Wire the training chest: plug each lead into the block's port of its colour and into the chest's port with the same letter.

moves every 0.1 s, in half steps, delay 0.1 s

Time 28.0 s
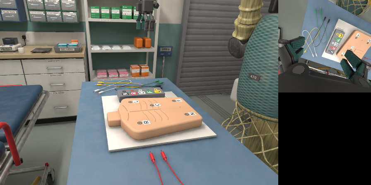C524 R507519504499600500533501405112e616420473

hold
R506506503502502496500
R511518509503502489493
R521538516506504477500
R532560525511508468493e447514517
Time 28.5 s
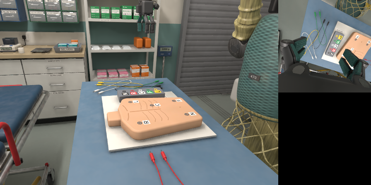C524 R509523506508600503531500405105e612421472

R543578533514512456500e425524520
R553590544512514447494e400544502
R556600544513514441500
R556602541513514438495
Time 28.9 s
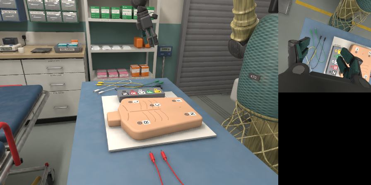C524 R520543514544589509521500402092e592429474

R554594542511514442500
R547582538510512449500
R535558525506508463500e424562504
R522536515503504477500e453542500
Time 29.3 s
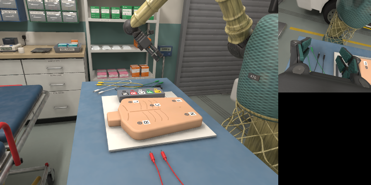C524 R530560522574566509512500401087e570445476

R513518507502502487500
R507506504
hold
R501500499500500500500
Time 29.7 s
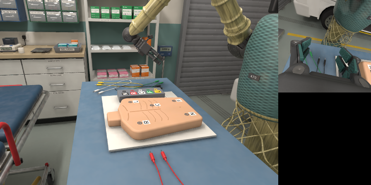C524 R532563524578562509511500401087e567448476

R501500499
hold
hold
hold
hold
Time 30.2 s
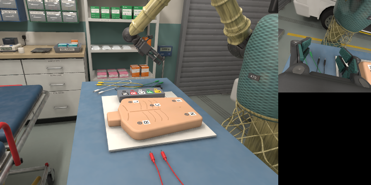C524 R532563524578562509511500401087e567448476

R500502500500500500494
R496510498502500496500
R492522500502500490484
R483542500502498482500
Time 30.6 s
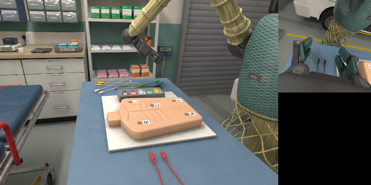C524 R531565523580559509511500401070e564451477

R475562499502498476481
R469580499503498469500
R469588499504496466485e415622504
R479588498505496470500
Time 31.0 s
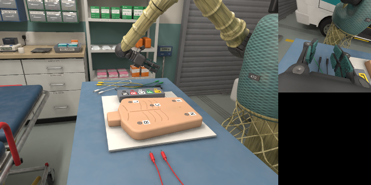C524 R524581523591540512513500401041e547472478

R493578498505498479500
R507560499502500487500
R516544499
R513528499
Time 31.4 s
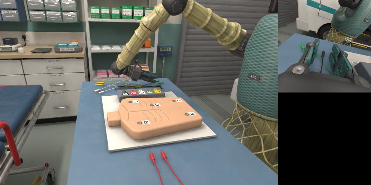C524 R525596523595529514514500401041e539487479

R510514499
R504506499
hold
R501500499
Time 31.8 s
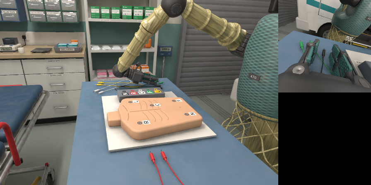C524 R526598523595529514514500401041e539488479

hold
hold
R500500500
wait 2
R503500500500500500478
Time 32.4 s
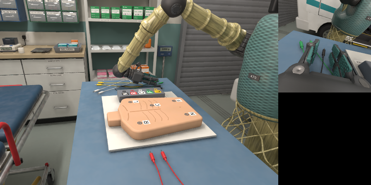C524 R526598523595529514514500401041e539488479

R504502499
R507506499
R508508500
R508506500
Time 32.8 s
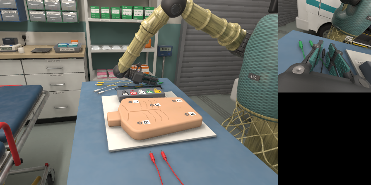C524 R527599523595529514514500401019e539488479

R509506497
R509506497
R507508499
R507506499
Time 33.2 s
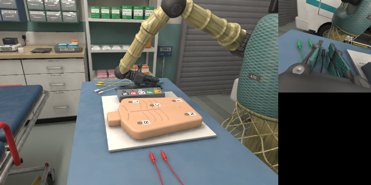C524 R529601523595529514514500401019e539489478

R507504499
R507504499
R508506500
R500498500
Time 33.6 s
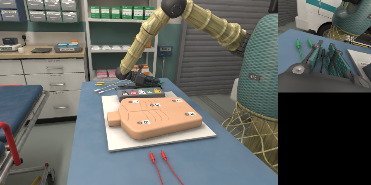C524 R530602523595529514514500401019e539489478

R497498500
hold
hold
hold
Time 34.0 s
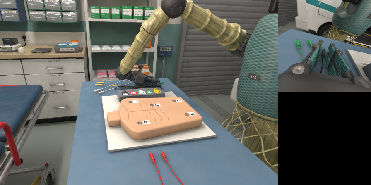C524 R530601523595529514514500401019e539489478

hold
R500500500500500500481
hold
hold
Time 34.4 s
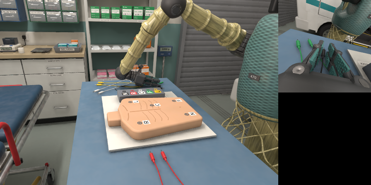C524 R530601523595529514514500401011e539489478

hold
hold
hold
R500490500
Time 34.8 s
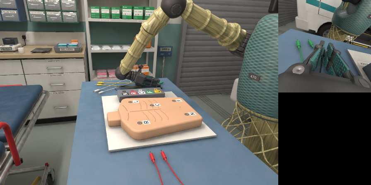C524 R530601523595529514514500401011e539489478

R500476500
R499456499498496504500
R494438494497490508500
R489424488495480518500
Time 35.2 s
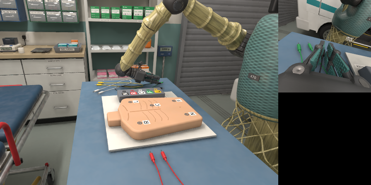C524 R529593523593533516518499402011e543480477

R483418483494472528500e573404458
R478416477489464535500
R475416474485458539500
R472418474481454541500
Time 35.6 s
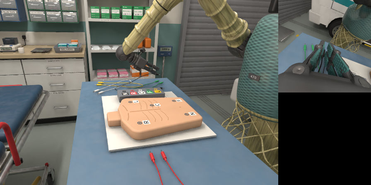C524 R524575518575556535542499409011e561458469

R469418474475452541500
R469420471472454538500
R467424468470454535500e608404529
R463444461467456532500e588420546
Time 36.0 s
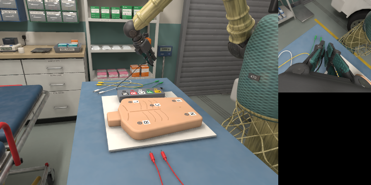C524 R517557512541581542572499430011e586435471

R454462452463456530500e567434566
R446484444460454525500
R439502437457454522500
R436512431454456519500
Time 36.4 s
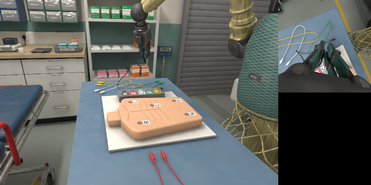C524 R506552499512596525591499460011e595424488

R435516429454456516500
R435516429453454512500
R438518429453456506500
R443528438459462503500
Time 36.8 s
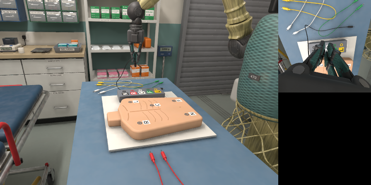C524 R492555484501600495600499493011e585426516

R450542445465470501500
R461560454476480501500
R470572465486490500500e433556517
R478576474
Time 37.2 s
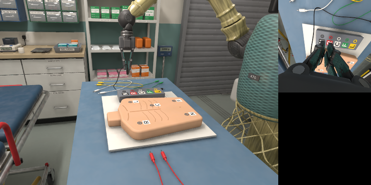C524 R483567474502597477600500510011e569438528

R485570481
R492550489
R494530494
R499514499
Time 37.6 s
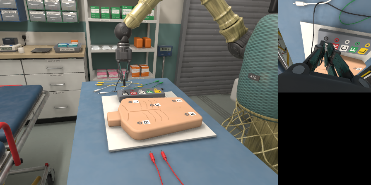C524 R481578471503597476600500510011e562444526

R501506499
hold
R500500500
hold
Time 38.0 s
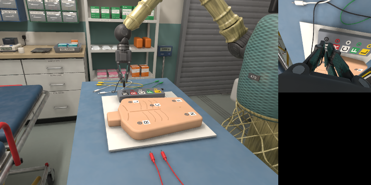C524 R481579471503597476600500510011e562445526

hold
hold
R501500501
R500502506497500500500
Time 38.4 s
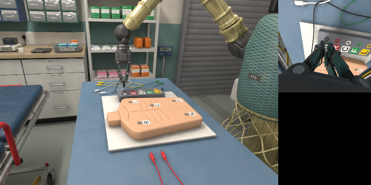C524 R481579471503597476600500510011e562445526

R500504508
R500506508497500500500
R500506508497500500500
R500504508497500500500
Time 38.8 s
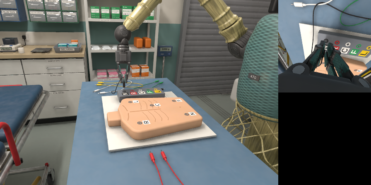C524 R480580473503597474600500510011e561446529

R500504508497500500500
R500504508
R500504508
R500504508
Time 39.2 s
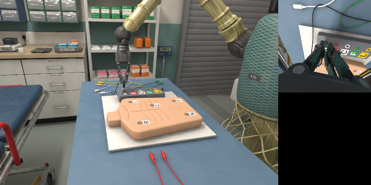C524 R480581475503596473600500510011e560447532

R501506510
R501506510
R500506508
R500506506
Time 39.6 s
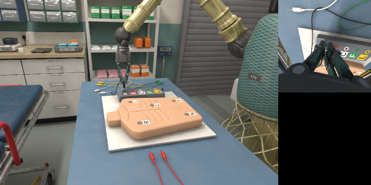C524 R480582477503596473600500510011e560448533

R500508503
R500510503
R501510501
R500510500
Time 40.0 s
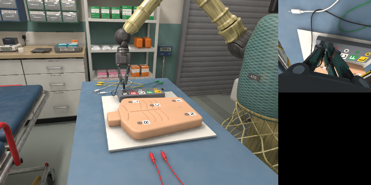C524 R480584478503596473600500510011e559449534

R501510499
R501510499
R501510499
hold
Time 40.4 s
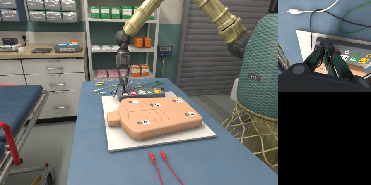C524 R480586478503596473600500510011e558450534

hold
hold
R501506499
R500512500
R500516500
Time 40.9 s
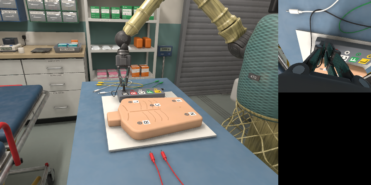C524 R480587478503596472600500510011e558450534

R500518500
R500520500
R500522500
R500520500
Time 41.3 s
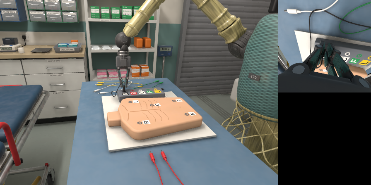C524 R480588478503596472600500510011e557451535

R500524500
hold
hold
R500510500
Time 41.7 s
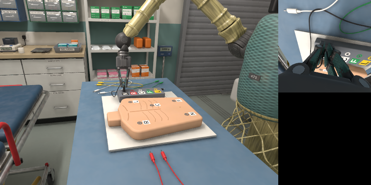C524 R480588478503596471600500510011e557452536

R500500500
R500498500
R500496500
hold
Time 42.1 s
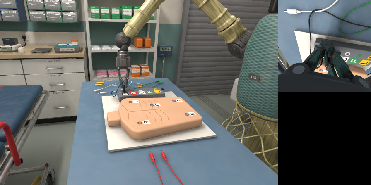C524 R480588478503596473600500510011e557451534

hold
R500498500500500500517
hold
hold
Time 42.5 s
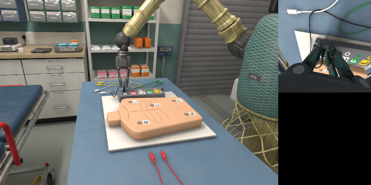C524 R480588478503596473600500510028e557451534

hold
R500494500
R501484504
R498470510
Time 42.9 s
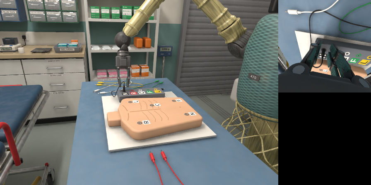C524 R480587479503596473600500510028e558450535

R497454517501498501500
R494442520507492502500e527468491
R488432520516484502500
R480430517524474505500
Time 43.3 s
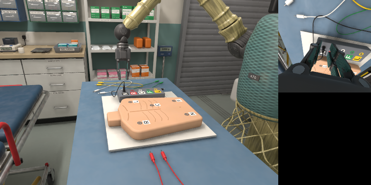C524 R478575483503598478599500516028e563444533

R473434515532464508500
R469440514537458512500
R467444509539456515500
R467452509536454518505
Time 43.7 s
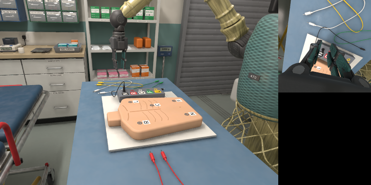C524 R472561486498600503590501543028e568438519

R469464508534452520500
R470480509529450522513
R472496508525448523500
R474506505522446523509
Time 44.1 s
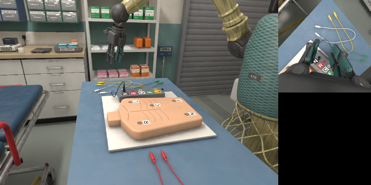C524 R466556488478595520568501573041e573434509

R474510505519446526500
R474512505515446527509
R476512504512446527500
R474514505511446529508
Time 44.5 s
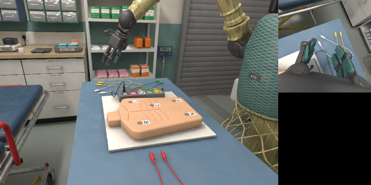C524 R460558489452586517534500594060e577432504

R474514505506446530500
R476514501504446530509
R479514501501446530500e504526388
R480512500498450527506e491536404
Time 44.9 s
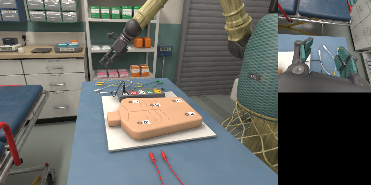C524 R454561490432573496494500600077e579434488

R480506502497456525500e477536439
R486506503495466518500e475528474
R491504503495478513500e480518494
R496502501497488508500e487510501
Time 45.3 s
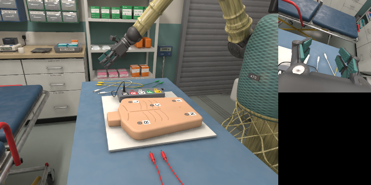C524 R451562490426563476469500595083e574439481

hold
R500500500500498500503
R499500499500500500500
hold
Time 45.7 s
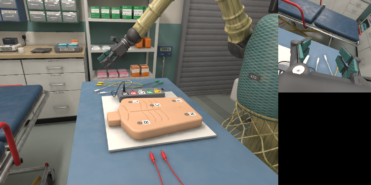C524 R451563490426562473466500594086e573440481

R501500499
hold
hold
hold
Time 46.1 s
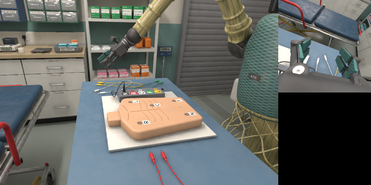C524 R451563490426561474467500594086e573440481

hold
hold
R504510499498500504494
R508524500497500508481
R517546500495500515500
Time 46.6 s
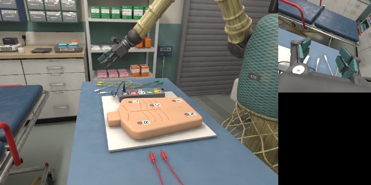C524 R452565490424559473467500594086e572442477

R524564502492500524465e462564440
R530580505489500529500
R528590506489500532460
R521590505492500530468e430600476
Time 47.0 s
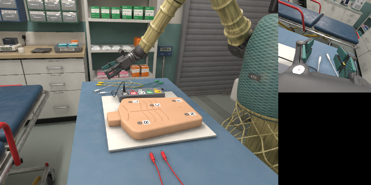C524 R457581491414541469466500594048e562459466

R508580503494500523492
R499564501494500514500
R492550497
R490530496
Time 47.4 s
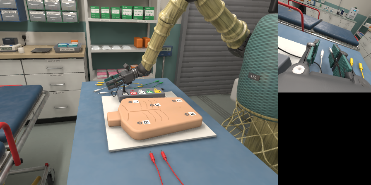C524 R457596491410530467466500594040e551475465

R494516497
R496504498499500501500
R497502500
hold
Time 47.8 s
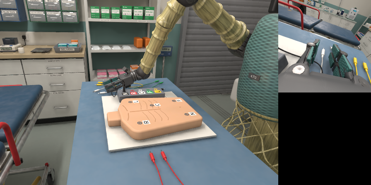C524 R456598491410529467466500594040e550477465

hold
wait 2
R500500500500500500486
R499502499
R494506497
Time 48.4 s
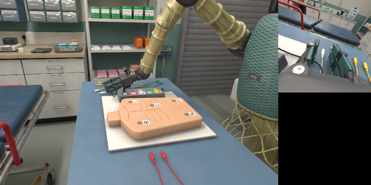C524 R456598491410529467466500594032e549477465

R492508497
R492508497501498501500
R493506496e494506506
R492506497
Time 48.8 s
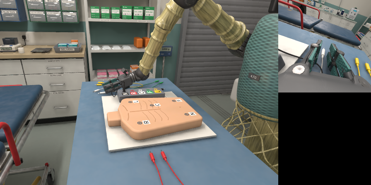C524 R454600490410529467465500594026e548479465

R492506500
R494506500
R496504498
R496504498
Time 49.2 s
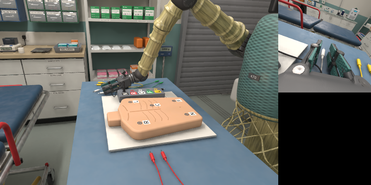C524 R453601490410529467465500594026e547481466

R493506498
R500500500
hold
hold
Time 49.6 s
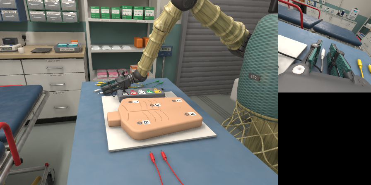C524 R452601490410529467465500594026e547481466

hold
hold
hold
R501500499500500500474
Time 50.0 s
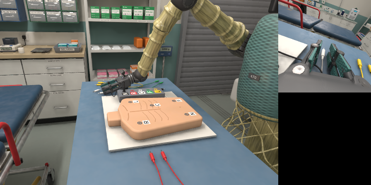C524 R452601490410529467465500594026e547481466

hold
hold
hold
hold
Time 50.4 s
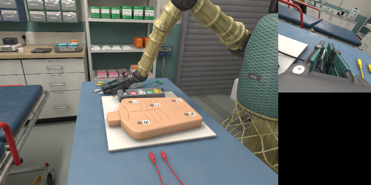C524 R452601490410529467465500594011e547481466

hold
R500490500
R500478500
R503462500502504496500
R504448502503508492500
